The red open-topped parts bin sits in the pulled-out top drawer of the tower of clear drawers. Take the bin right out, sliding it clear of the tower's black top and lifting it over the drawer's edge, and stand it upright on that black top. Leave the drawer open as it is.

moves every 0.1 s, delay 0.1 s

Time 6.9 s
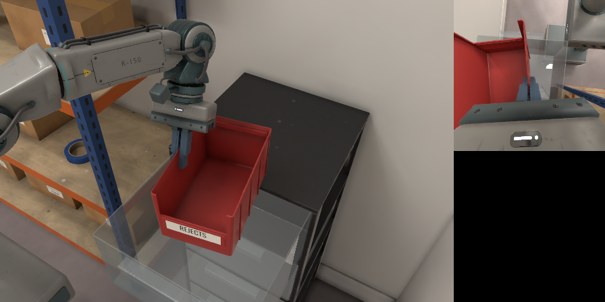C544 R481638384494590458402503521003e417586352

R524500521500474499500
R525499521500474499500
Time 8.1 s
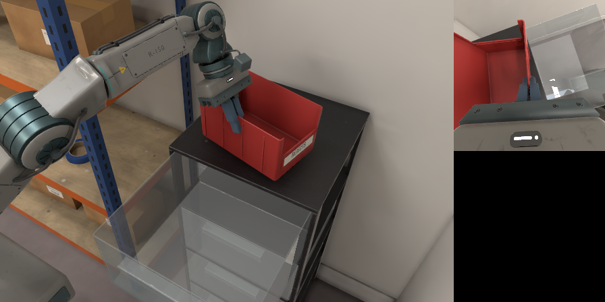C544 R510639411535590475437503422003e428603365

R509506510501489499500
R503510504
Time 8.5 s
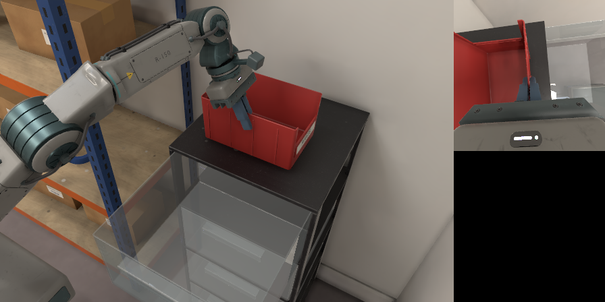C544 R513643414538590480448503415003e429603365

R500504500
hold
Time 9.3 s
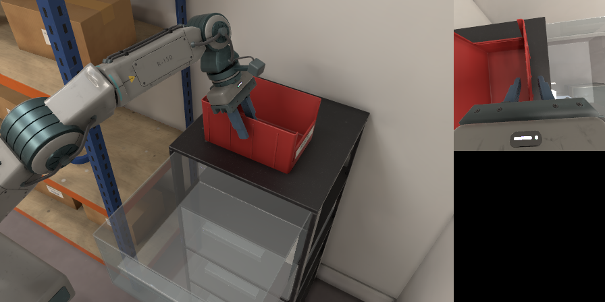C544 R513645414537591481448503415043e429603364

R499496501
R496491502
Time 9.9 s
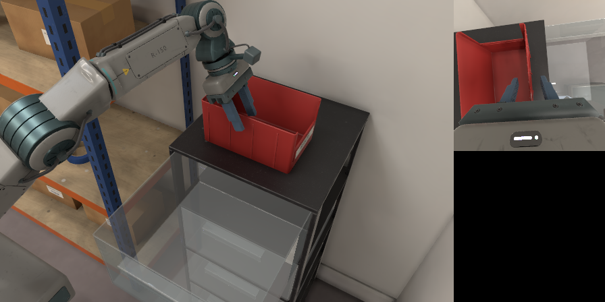C544 R510635416538591481448504414049e426601366

R477463474500500500523
R475464467
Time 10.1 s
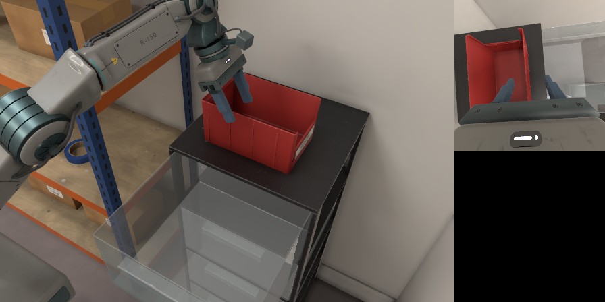C544 R504625411538591481448504414086e422594361

R474466465500500500517
R475468467
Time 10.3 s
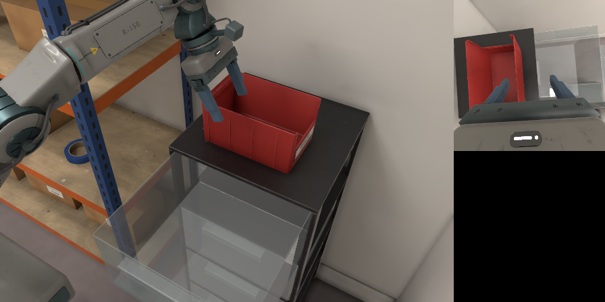C544 R500620405538591481448504414100e416585353

R480475474500500500507
R487483482
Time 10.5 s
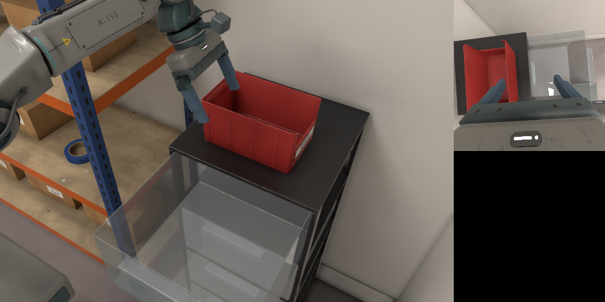C544 R495614399538590481448504414110e411580348

R494491490
R498496496
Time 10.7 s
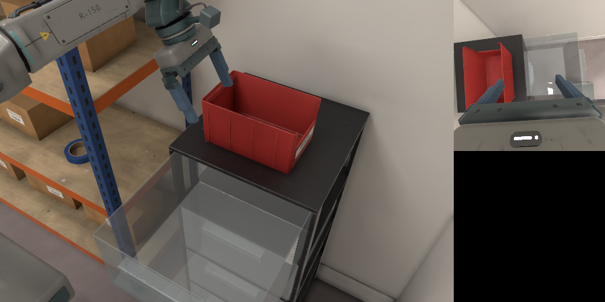C544 R493611395538590481448504414110e409578346

hold
hold
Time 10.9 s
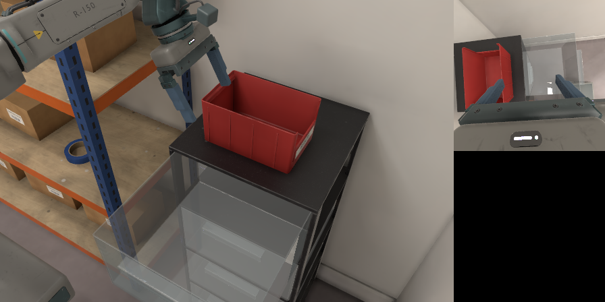C544 R492610395538591481448504414110e409578346

hold
hold
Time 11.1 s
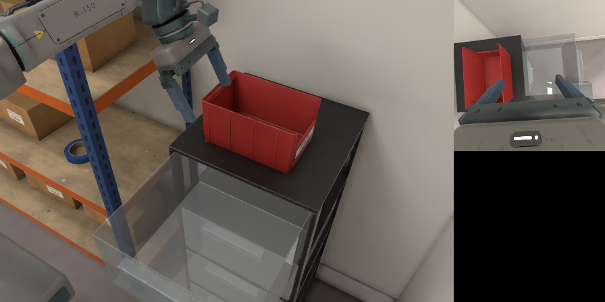C544 R492610395538591481448504414110e409578346

hold
hold
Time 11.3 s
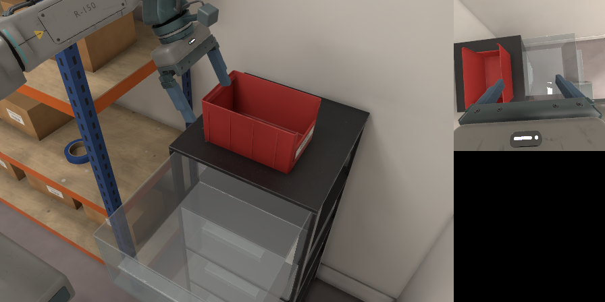C544 R492610395538591481448504414110e409578346

hold
hold
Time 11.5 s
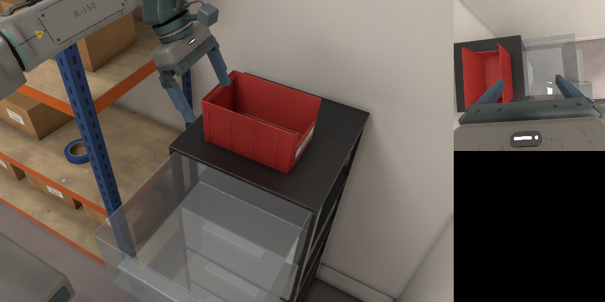C544 R492610395538591481448504414110e409578346

done
